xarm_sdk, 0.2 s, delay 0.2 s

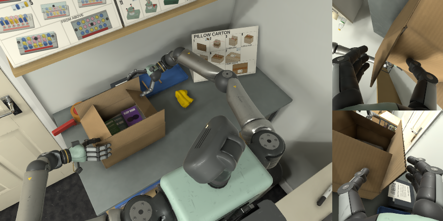R 716 -18 216, -5 93 -36, 87 22 43, 88, tips 0 -54 145, 23 52 146, 0 52 147, -23 52 146. L 483 257 215, 6 -93 -36, 87 22 -43, 88, tips 0 54 145, 23 -53 146, 0 -52 146, -23 -52 147. Camera -100 259 1258, 49 -27 -83, -48 -88 1
right.set_servo_cartesian([716.2, -18.2, 215.6, 129.7, -55.6, 148.8])
right.set_gripper_position(594)
right.move_thumb(0.0, -53.8, 145.2)
right.move_index(23.0, 51.9, 146.4)
right.move_middle(0.0, 52.1, 146.7)
right.move_ring(-23.0, 52.2, 146.3)
left.set_servo_cartesian([483.2, 257.2, 214.9, -129.6, 55.9, 149.0])
left.set_gripper_position(596)
left.move_thumb(0.0, 53.9, 144.9)
left.move_index(23.0, -52.6, 146.4)
left.move_middle(0.0, -52.2, 146.4)
left.move_ring(-23.0, -52.5, 146.6)

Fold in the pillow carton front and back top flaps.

right.set_servo_cartesian([712.2, -17.5, 186.2, 125.1, -49.9, 155.2])
right.move_thumb(0.0, -53.6, 144.8)
right.move_index(23.0, 51.5, 146.5)
right.move_middle(0.0, 51.7, 146.7)
right.move_ring(-23.0, 51.8, 146.3)
left.set_servo_cartesian([486.6, 254.7, 185.7, -125.1, 50.4, 155.1])
left.move_thumb(0.0, 54.2, 144.9)
left.move_index(23.0, -52.3, 146.5)
left.move_middle(0.0, -51.9, 146.4)
left.move_ring(-23.0, -52.1, 146.6)
